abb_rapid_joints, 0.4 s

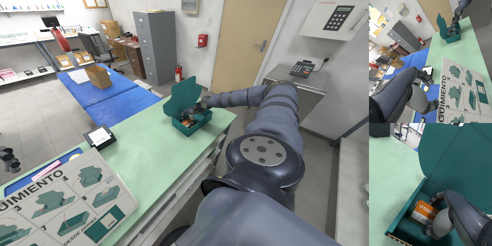R joints 74 88 -104 91 90 -23 10, 472 -532 31, 1 12 -99, 100 -10 0, 49, tips 15 13 124, 24 77 125, 6 77 125, -10 43 56, -22 42 51. L joints 103 51 -82 111 103 -67 3, 483 114 331, 0 0 -100, -50 86 0, 42, tips 15 -18 124, 24 -75 125, 7 -75 125, -10 -41 66, -21 -39 60. Torso joints 751. Base. Head -50 44. Camera 103 -63 606, 46 -55 -70, -77 -64 0
T_ROB_R: MoveAbsJ [74.4,88.4,-104.4,91.1,89.9,-22.6,10.2], vmax, fine, tool0;
T_ROB_R: g_MoveTo 49.1;
T_ROB_R: Set_thumb [15.3,13.1,124.1];
T_ROB_R: Set_index [24.3,77.2,125.1];
T_ROB_R: Set_middle [6.1,77.1,125.1];
T_ROB_R: Set_ring [-9.9,43.3,55.7];
T_ROB_R: Set_little [-21.9,42.0,51.1];
T_ROB_L: MoveAbsJ [103.3,50.9,-81.7,111.0,102.9,-67.1,2.7], vmax, fine, tool0;
T_ROB_L: g_MoveTo 41.6;
T_ROB_L: Set_thumb [15.1,-18.3,124.2];
T_ROB_L: Set_index [23.7,-74.6,125.4];
T_ROB_L: Set_middle [6.5,-75.3,125.2];
T_ROB_L: Set_ring [-9.5,-40.7,66.1];
T_ROB_L: Set_little [-20.9,-39.4,59.6];
Set_torso [750.8];
Set_base [0.0,0.0,0.0];
Set_head [-49.9,44.1];

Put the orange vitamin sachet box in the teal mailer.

T_ROB_R: MoveAbsJ [74.3,88.6,-104.4,91.3,89.8,-22.5,10.3], vmax, fine, tool0;
T_ROB_R: g_MoveTo 54.2;
T_ROB_R: Set_thumb [15.2,10.0,124.2];
T_ROB_R: Set_index [24.4,80.7,125.4];
T_ROB_R: Set_middle [6.2,80.6,125.3];
T_ROB_R: Set_ring [-10.0,43.5,55.3];
T_ROB_R: Set_little [-21.6,42.1,51.2];
T_ROB_L: g_MoveTo 41.9;
T_ROB_L: Set_thumb [15.1,-18.0,124.7];
T_ROB_L: Set_index [23.7,-74.5,125.4];
T_ROB_L: Set_middle [6.5,-75.2,125.9];
T_ROB_L: Set_little [-21.6,-39.4,59.0];
